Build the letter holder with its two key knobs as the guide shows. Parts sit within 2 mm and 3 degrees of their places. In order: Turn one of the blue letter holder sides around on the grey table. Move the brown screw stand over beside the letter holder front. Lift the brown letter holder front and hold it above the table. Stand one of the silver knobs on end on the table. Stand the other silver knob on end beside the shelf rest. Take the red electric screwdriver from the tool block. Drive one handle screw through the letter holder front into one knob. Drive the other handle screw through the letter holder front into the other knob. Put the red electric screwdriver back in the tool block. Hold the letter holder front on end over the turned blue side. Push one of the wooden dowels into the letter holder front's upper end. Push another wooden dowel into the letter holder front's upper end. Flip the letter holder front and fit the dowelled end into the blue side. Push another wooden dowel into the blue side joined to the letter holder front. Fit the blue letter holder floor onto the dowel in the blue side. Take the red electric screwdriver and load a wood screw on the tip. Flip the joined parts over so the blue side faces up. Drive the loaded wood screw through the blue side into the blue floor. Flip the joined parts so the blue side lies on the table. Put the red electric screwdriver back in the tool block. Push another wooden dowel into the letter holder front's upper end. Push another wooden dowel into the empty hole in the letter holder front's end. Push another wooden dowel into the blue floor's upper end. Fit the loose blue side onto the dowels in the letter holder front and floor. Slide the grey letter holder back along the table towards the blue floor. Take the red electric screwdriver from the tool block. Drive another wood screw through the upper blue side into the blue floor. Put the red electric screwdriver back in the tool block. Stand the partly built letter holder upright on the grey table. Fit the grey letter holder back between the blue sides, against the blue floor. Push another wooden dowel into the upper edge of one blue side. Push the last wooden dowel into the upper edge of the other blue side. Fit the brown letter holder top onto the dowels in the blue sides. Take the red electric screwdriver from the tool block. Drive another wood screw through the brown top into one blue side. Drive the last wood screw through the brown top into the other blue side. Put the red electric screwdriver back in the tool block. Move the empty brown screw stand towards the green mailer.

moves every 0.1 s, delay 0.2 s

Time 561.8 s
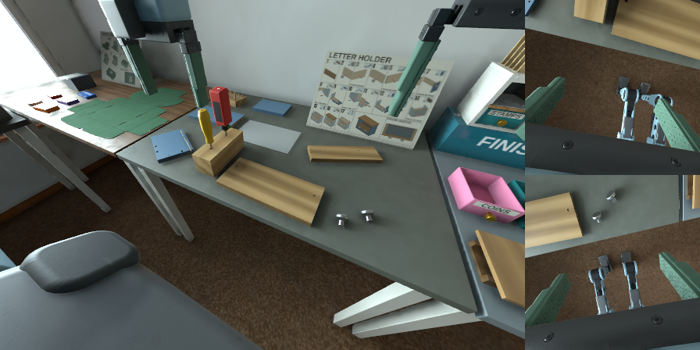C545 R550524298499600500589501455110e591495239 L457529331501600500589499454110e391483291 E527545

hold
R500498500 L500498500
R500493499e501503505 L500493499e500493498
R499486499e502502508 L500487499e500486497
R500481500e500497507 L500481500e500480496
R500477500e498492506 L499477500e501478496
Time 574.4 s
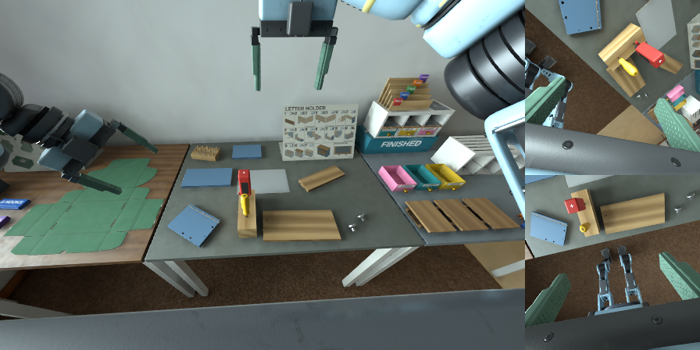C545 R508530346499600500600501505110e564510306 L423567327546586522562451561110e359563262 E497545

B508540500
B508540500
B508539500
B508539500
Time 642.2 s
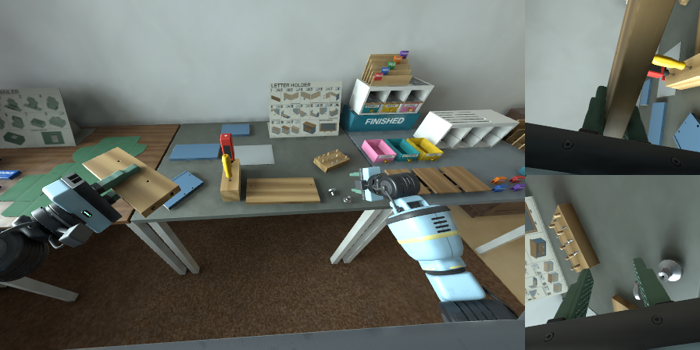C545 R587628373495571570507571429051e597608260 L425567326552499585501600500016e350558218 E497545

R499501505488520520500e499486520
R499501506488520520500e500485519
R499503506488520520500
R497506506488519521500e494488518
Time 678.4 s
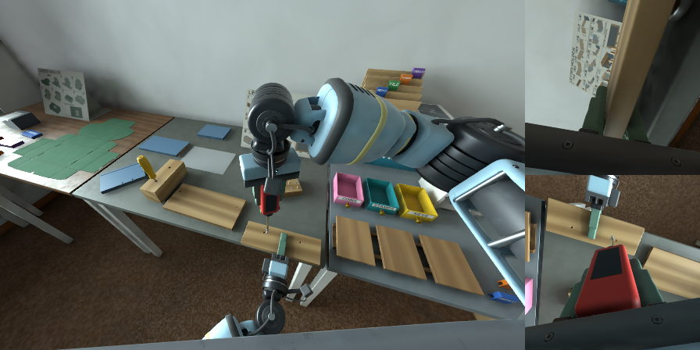C545 R499585317500600500403500477042e574542306 L512637321525499597500600501016e434627227 E497545

hold
hold
hold
R496506506
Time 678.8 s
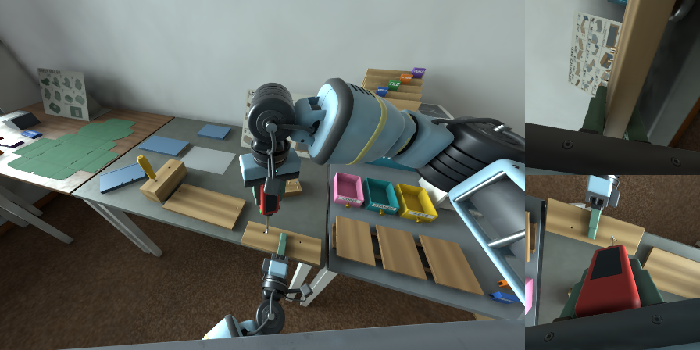C545 R499585317500600500403500477042e574542306 L512637321525500597500600500016e434627226 E497545

R493514512
R493518512
R495516508
R497509504
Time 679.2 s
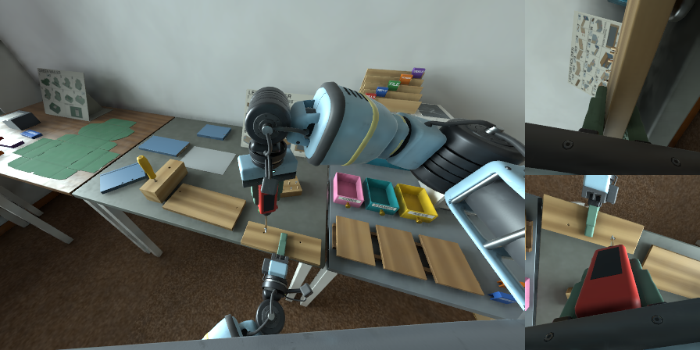C545 R497589321500600500403500477042e571545307 L512637321525500597500600500016e434627226 E497545

hold
hold
hold
R500500500
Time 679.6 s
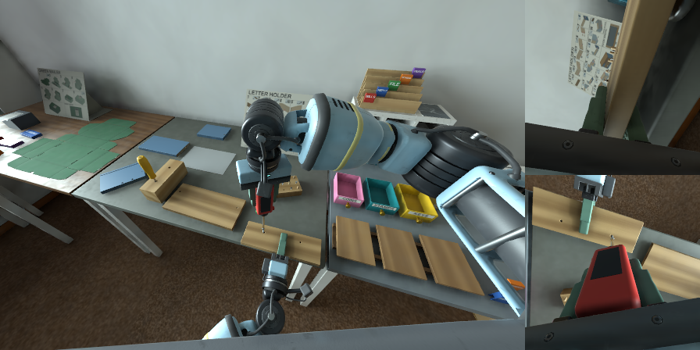C545 R496592322500600500403500477042e570546307 L512637321525500597500600500016e434627226 E497545

R500502500
R500504499
R500505499
R501505500
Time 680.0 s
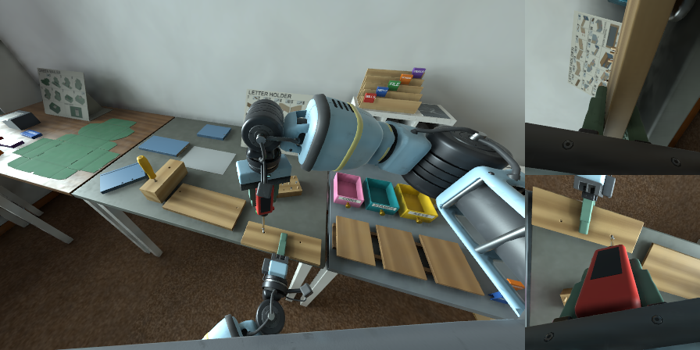C545 R496593322500600500403500477042e570546307 L512637321525500597500600500016e434627226 E497545

R500499500
hold
hold
hold
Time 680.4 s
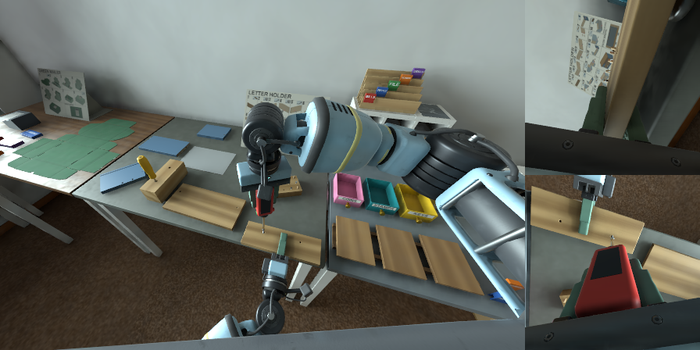C545 R496594322500600500403500477042e571547307 L512637321525500597500600500016e434627227 E497545

hold
hold
hold
R501499500
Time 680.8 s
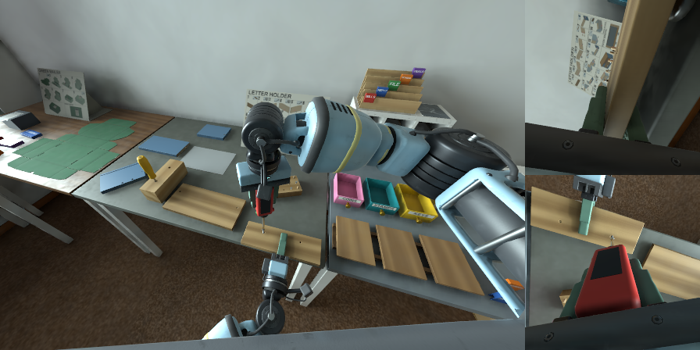C545 R496594322500600500403500477042e571547307 L512637321525500597500600500016e434627226 E497545

hold
R501500500
R500503500
R500505499
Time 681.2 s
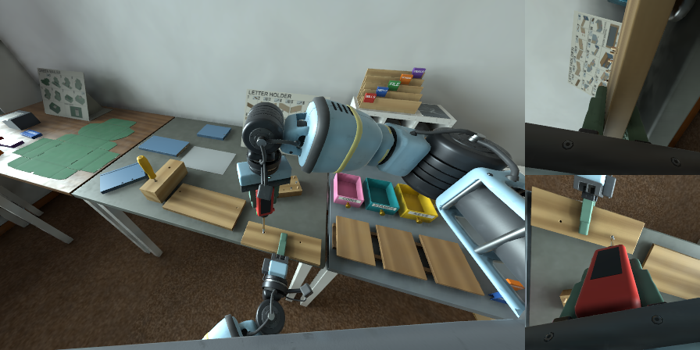C545 R496594322500600500403500477042e571547307 L512637321525500597500600500016e434627226 E497545

R500499500
hold
hold
R500499499
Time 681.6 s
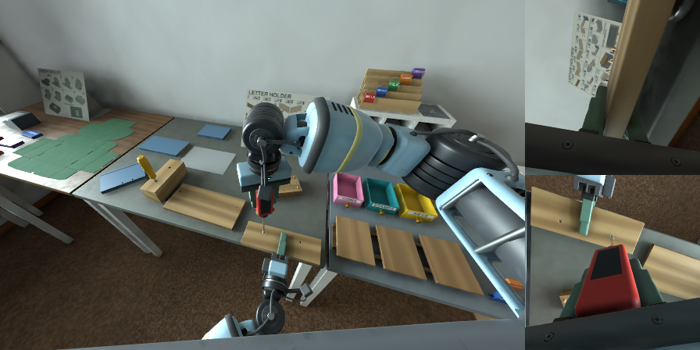C545 R496594322500600500403500477042e571547307 L512637321525500597500600500016e434627227 E497545

hold
hold
hold
R500499499
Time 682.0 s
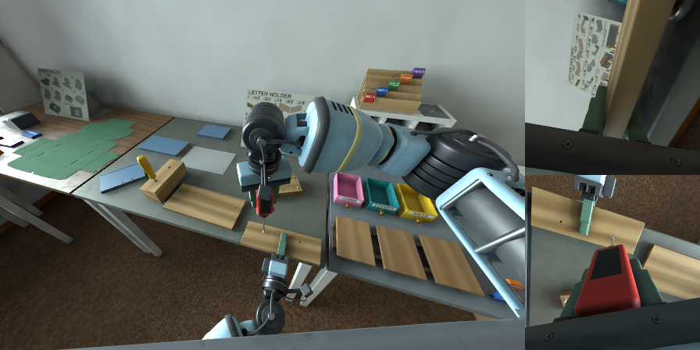C545 R496594322500600500403500477042e571547307 L512637321525500597500600500016e434627226 E497545

hold
R500501499
R500504499
R500499500
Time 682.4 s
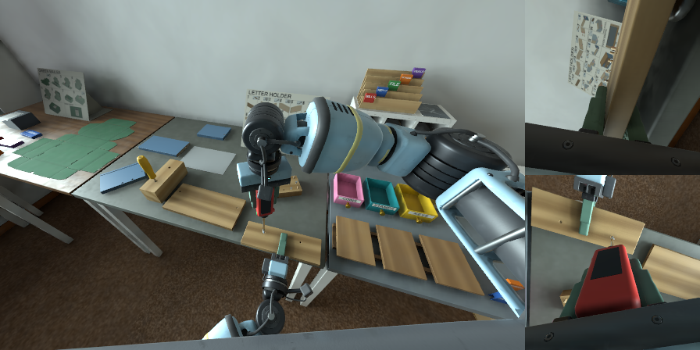C545 R496594322500600500403500477042e571547307 L512637321525500597500600500016e434627226 E497545

hold
hold
hold
hold
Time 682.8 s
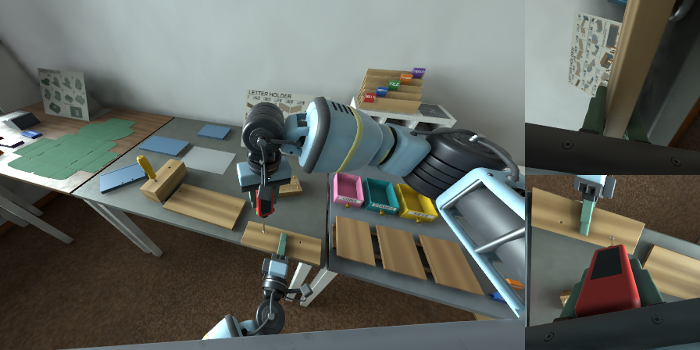C545 R496594322500600500403500477042e571547307 L512637321525500597500600500016e434627226 E497545

hold
hold
R500498500
R499497501
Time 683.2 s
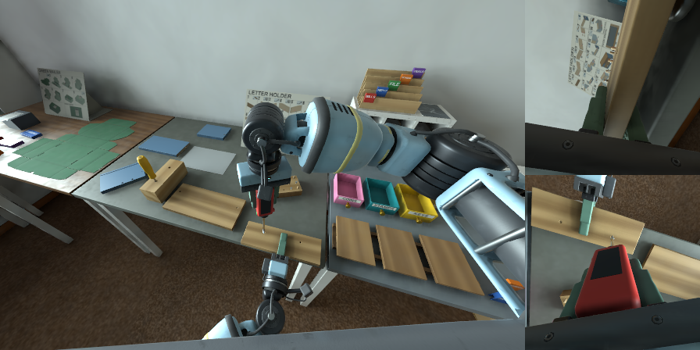C545 R496594322500600500403500477042e571547307 L512637321525500597500600500016e434627226 E497545

R499499501
R500502500
R500504500
R500499500
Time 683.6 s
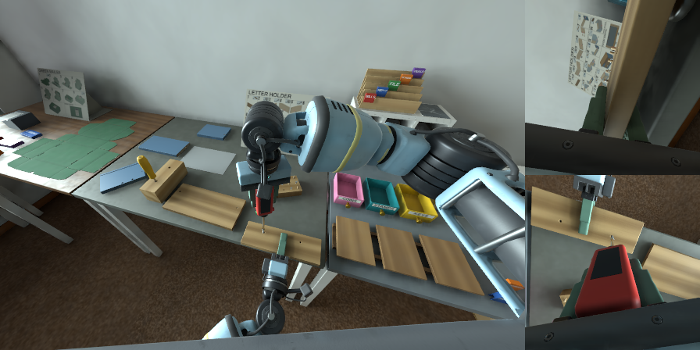C545 R496594322500600500403500477042e571547307 L512637321525500597500600500016e434627226 E497545

hold
hold
hold
hold
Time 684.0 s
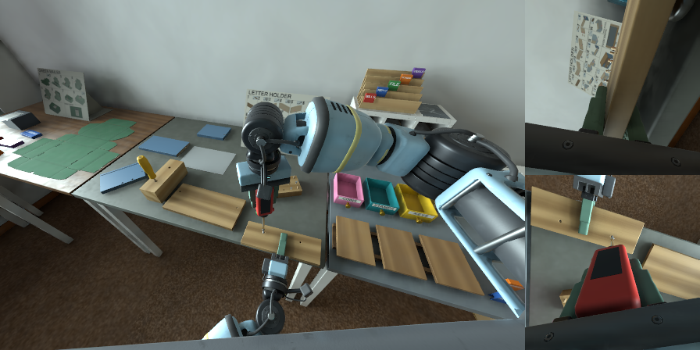C545 R496594322500600500403500477042e571547307 L512637321525500597500600500016e434627226 E497545

hold
hold
hold
hold
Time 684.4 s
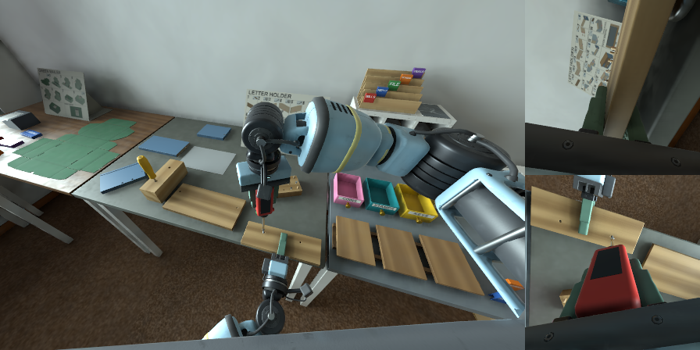C545 R496594322500600500403500477042e571547307 L512637321525500597500600500016e434627226 E497545

R499501500
R499503499
R500499500
R501499500
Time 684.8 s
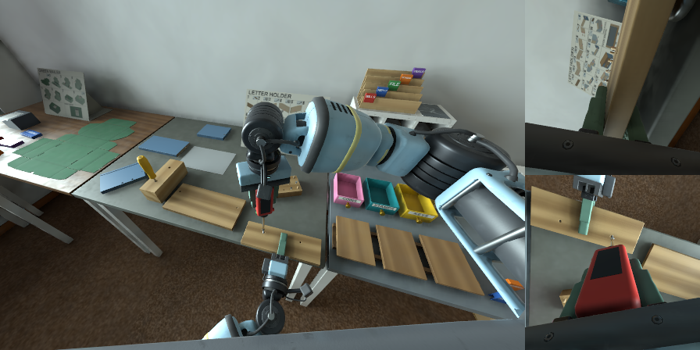C545 R496594322500600500403500477042e570547307 L512637321525500597500600500016e434627226 E497545

hold
hold
hold
hold
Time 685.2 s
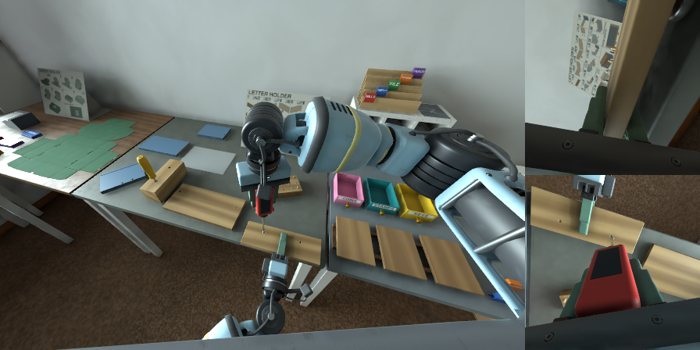C545 R496594322500600500403500477042e570547307 L512637321525500597500600500016e434627226 E497545

hold
R500498499
R501497499
R501498499
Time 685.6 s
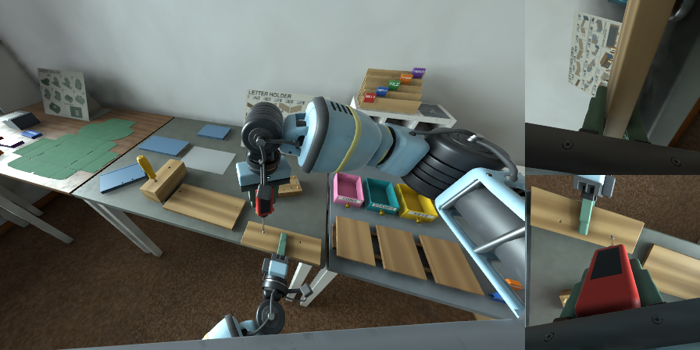C545 R496594322500600500403500477042e570547307 L512637321525500597500600500016e434627226 E497545

R501501500
R501504500
R500505500
R500499499
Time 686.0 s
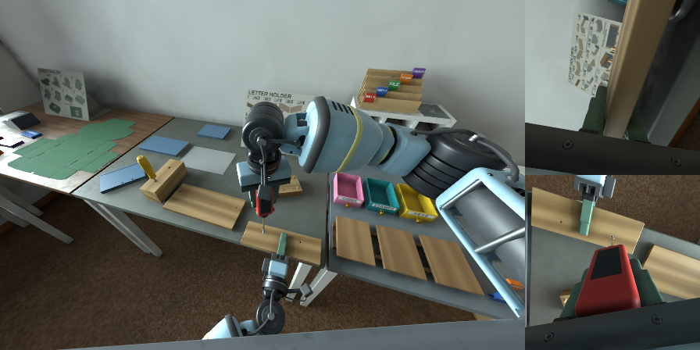C545 R496594322500600500403500477042e571547307 L512637321525500597500600500016e434627226 E497545

hold
hold
R500499500
hold
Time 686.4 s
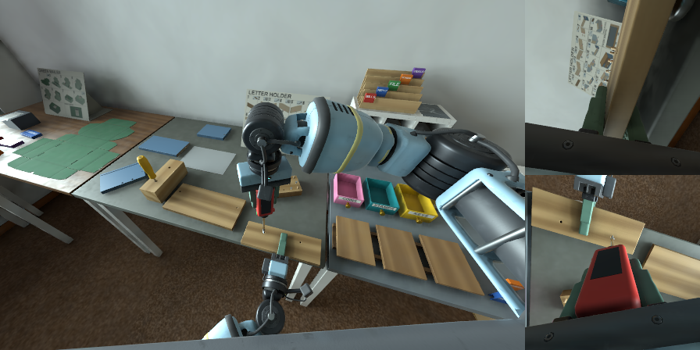C545 R496594322500600500403500477042e571547307 L512637321525500597500600500016e434627226 E497545

hold
hold
R499497499
R498498499
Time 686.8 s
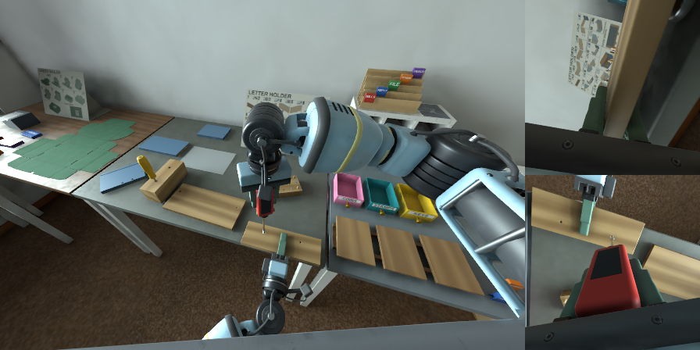C545 R496594322500600500403500477042e571547307 L512637321525500597500600500016e434627226 E497545

R498501499
R499504500
R500499500
hold
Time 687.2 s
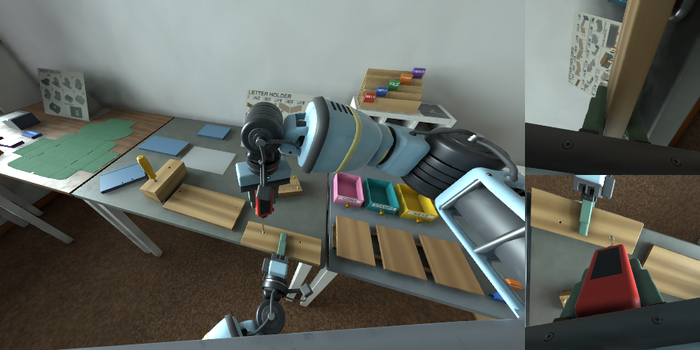C545 R496594322500600500403500477042e570547307 L512637321525500597500600500016e434627226 E497545

hold
hold
hold
hold
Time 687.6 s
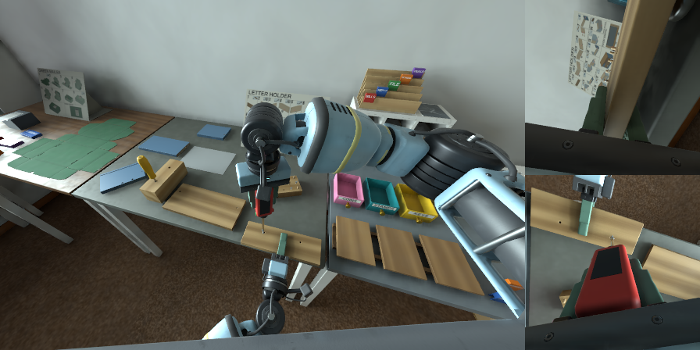C545 R496594322500600500403500477042e570547307 L512637321525500597500600500016e434627226 E497545

hold
R501498500
R501497501
R502498502
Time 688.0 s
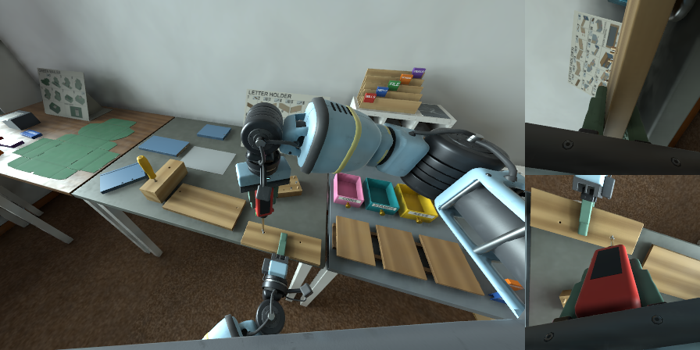C545 R496594322500600500403500477042e570547307 L512637321525500597500600500016e434627226 E497545

R502500502
R502503502
R501504501
R500505500
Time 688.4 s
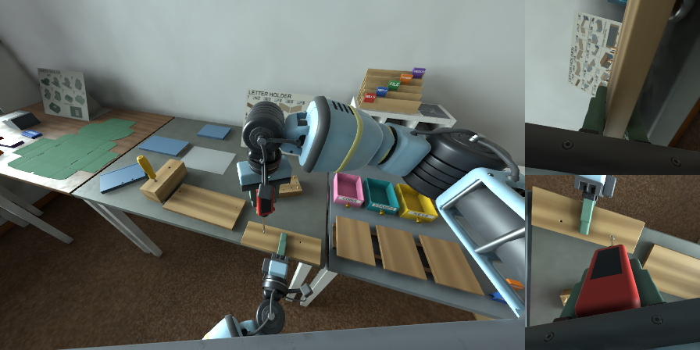C545 R496594323500600500403500477042e571547307 L512637321525500597500600500016e434627226 E497545

R500505499
R500505499
R500504500
R500504500
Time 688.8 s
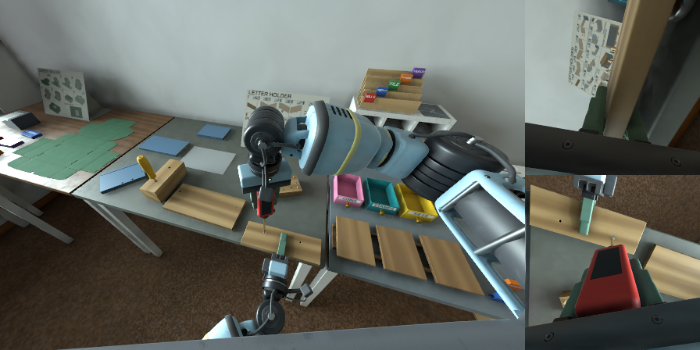C545 R497596323500600500403500477042e571548307 L512637321525500597500600500016e434627226 E497545

R500505500
R500505500
R500499500
hold
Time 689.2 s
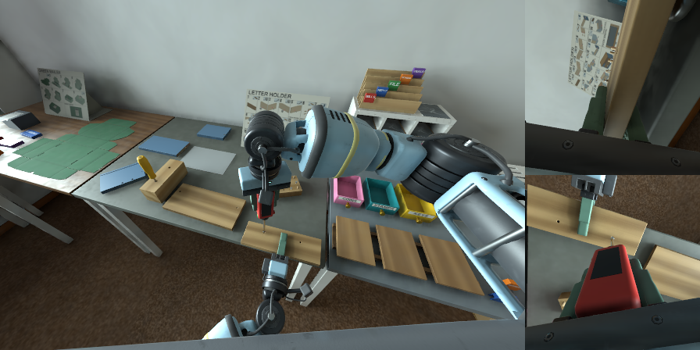C545 R496598323500600500403500477042e571549307 L512637321525500597500600500016e434627227 E497545

hold
hold
hold
hold
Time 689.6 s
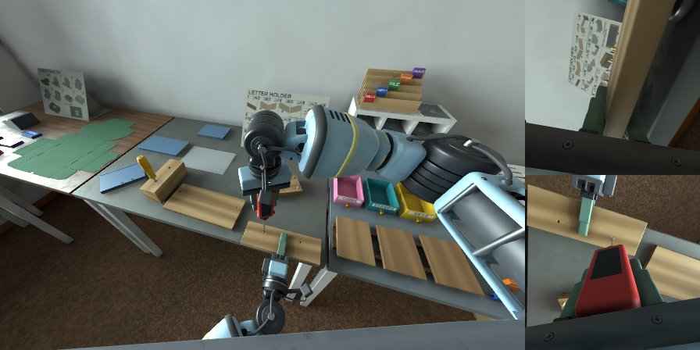C545 R496598323500600500403500477042e571549307 L512637321525500597500600500016e434627226 E497545

R500500500
R500503499
R500505499
R500506499
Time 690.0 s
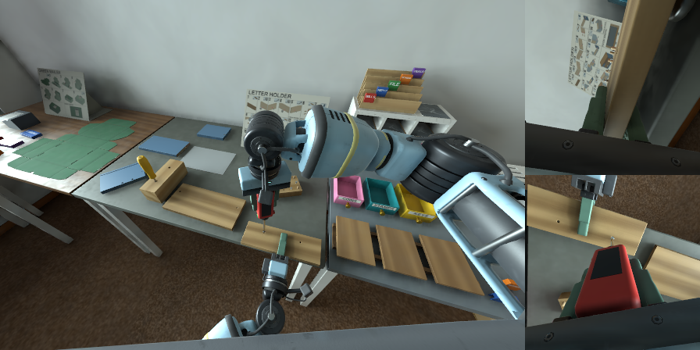C545 R496598323500600500403500477042e571549307 L512637321525500597500600500016e434627226 E497545

hold
hold
R500506501
hold
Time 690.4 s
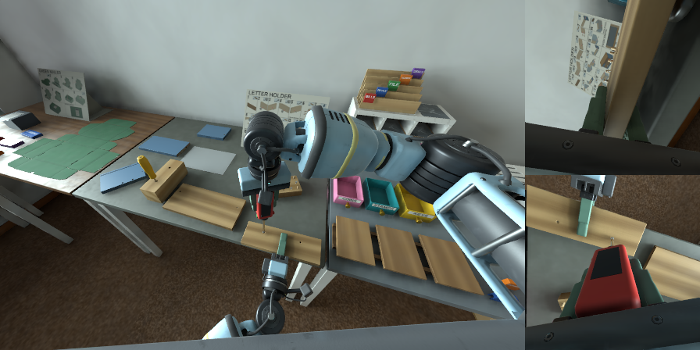C545 R496598323500600500403500477042e571549307 L512637321525500597501600500016e434627227 E497545

hold
hold
hold
hold
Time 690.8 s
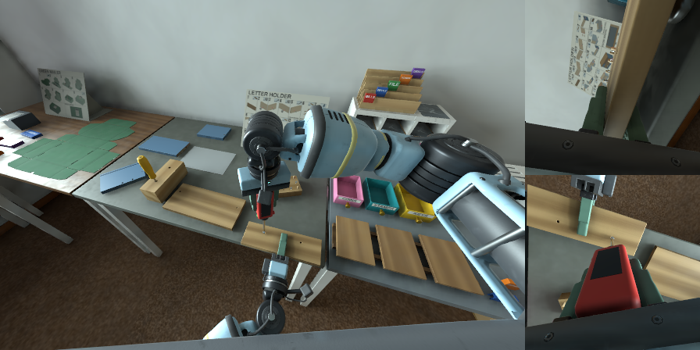C545 R496598323500600500403500477042e571549307 L512637321525500597500600500016e434627227 E497545

hold
R501505501
hold
R501506500
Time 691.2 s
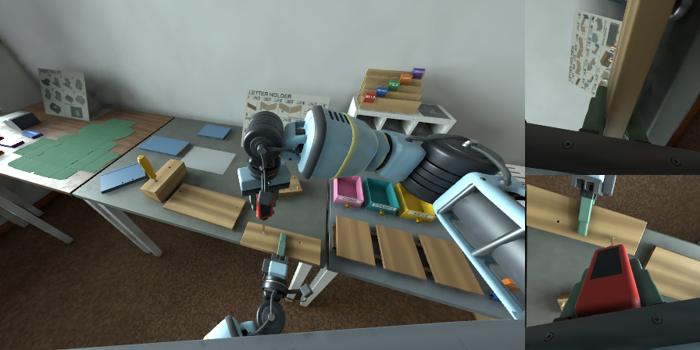C545 R496598323500600500403500477042e571549307 L512637321524500597500600500016e435627226 E497545

hold
R501506500
hold
hold
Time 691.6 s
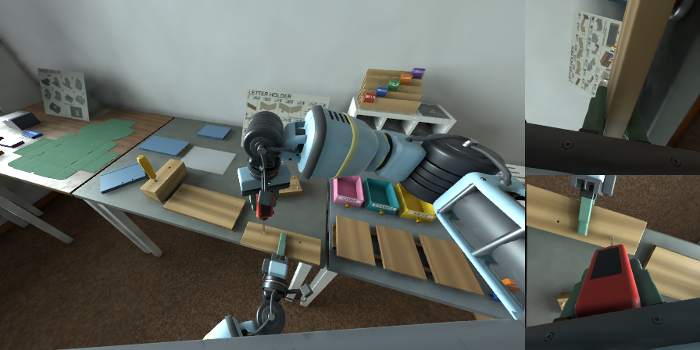C545 R496598323500600500403500477042e571549307 L512637321524500597500600500016e435627226 E497545

hold
hold
hold
R501503500
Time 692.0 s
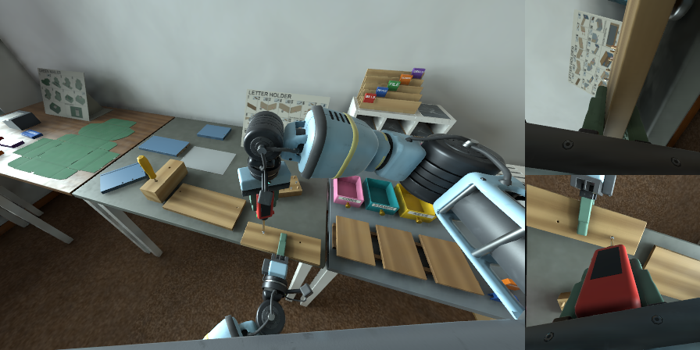C545 R496598323499600500403500477042e571549307 L512637321524500597500600500016e435627226 E497545

R501499500
R501495500
R500490500
R500486499
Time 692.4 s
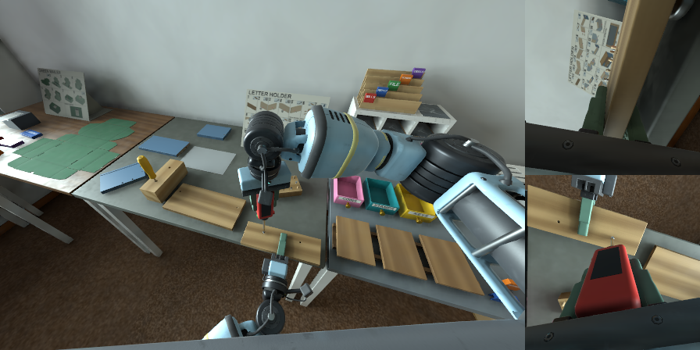C545 R496598322500600500403500477042e571549307 L512637321524500597500600500016e435627226 E497545

R500486499
R500487500
R500488500
hold
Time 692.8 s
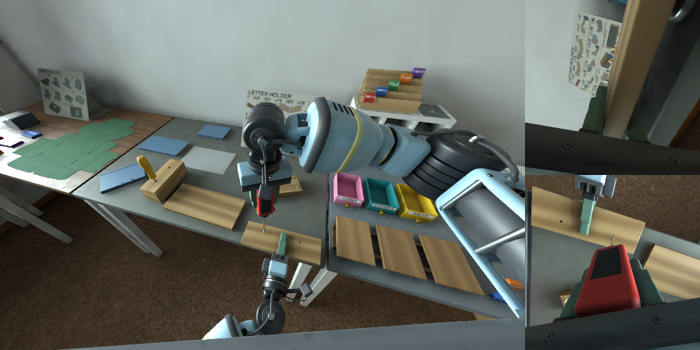C545 R496593322500600500403500477042e571547307 L512637321525500597500600500016e434627226 E497545

R499497500
hold
R500499500
R500498500
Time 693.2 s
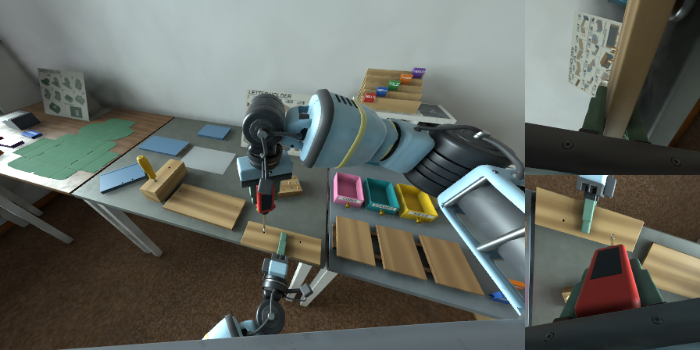C545 R496590322500600500403500477042e571545307 L512637321525500597500600500016e434627226 E497545

R501488499
R501479496 L500499499
R503483487500500499500 L497494494
R505494479 L494489488500501500500
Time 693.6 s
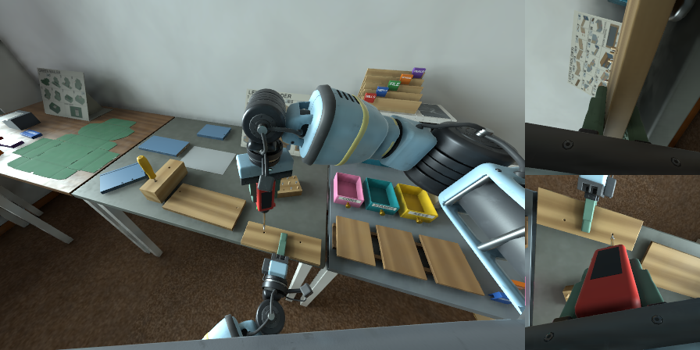C545 R497586322500600500403500477042e571543307 L512637321525500597500600500016e434627226 E497545

R503499484 L491490478500502500500
R501499494 L488492470500503500500
L489495471
L492496479500501500500
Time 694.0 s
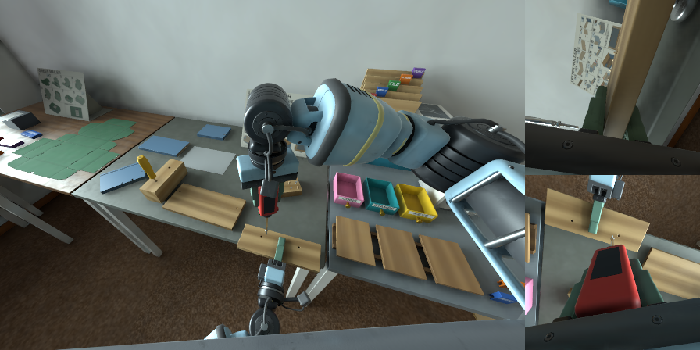C545 R498584316500600500403500477042e572542307 L509634314527500596500600500016e430627222 E497545

L496498489
hold
R500500500
hold
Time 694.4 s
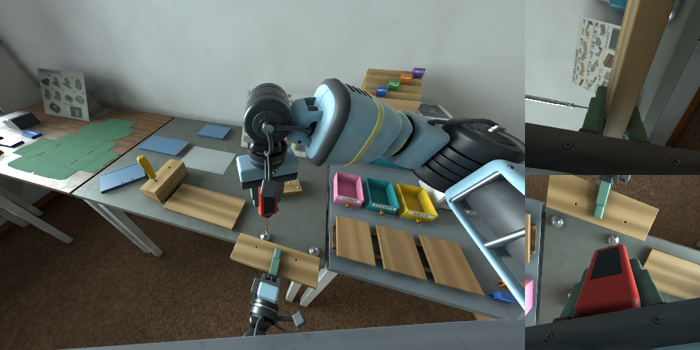C545 R498584316501600500403501477042e572542307 L506632306528500596500600500016e424627215 E497545

hold
hold
L504501509
L509503519501499501500
L513504527501498501500
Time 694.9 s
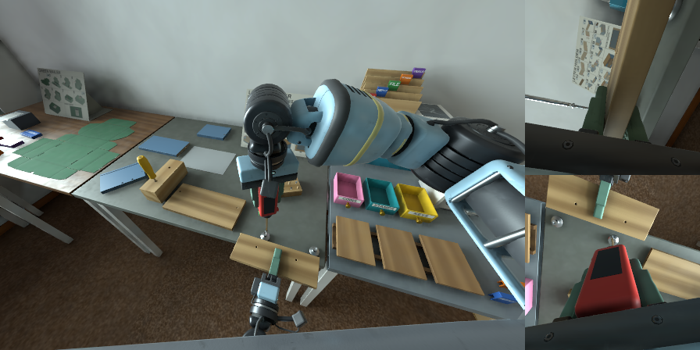C545 R498585316501600500403501477042e572542307 L506632307528500596500600500016e424627215 E497545

L515505530501498500500
L512507525
L507507517500499501500
L503504508
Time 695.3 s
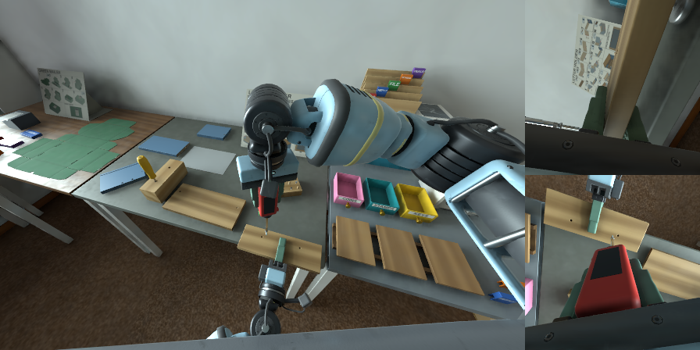C545 R498585316501600500403501477042e572542307 L512634319526499597500600502016e434627225 E497545

hold
hold
hold
L500500500
